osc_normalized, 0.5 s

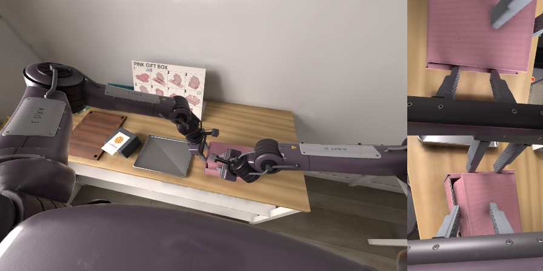R 402 -2 967, 41 35 -85, 91 -5 42, 47. L 446 77 941, 1 -31 -95, -100 -2 0, 49. Base. Head 12 55. Camera 124 15 1556, 56 12 -82, 21 -98 0

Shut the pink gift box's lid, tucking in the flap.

[-0.057, -0.004, 0.009, -0.019, 0.293, 0.051, -0.21, 0.000, 0.000, 0.000, 0.000, 0.000, 0.000, 0.10, 0.000, 0.000, 0.000, 0.000, 0.000]
